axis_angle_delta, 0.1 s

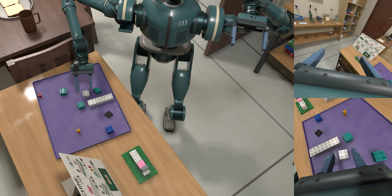R 347 -380 56, 64 18 -75, 27 -96 1, 52. L 327 312 466, 93 -5 -36, -4 -100 2, 110. Base. Camera 1192 -32 1264, -57 -2 -82, -12 99 6

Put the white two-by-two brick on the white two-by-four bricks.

right position: 0.5 0.2 -0.8; rotation: 0.00 0.00 -1.00 0.5; gripper: 4.7
left position: 0.0 0.0 0.0
base: 0.0 0.0 0.0
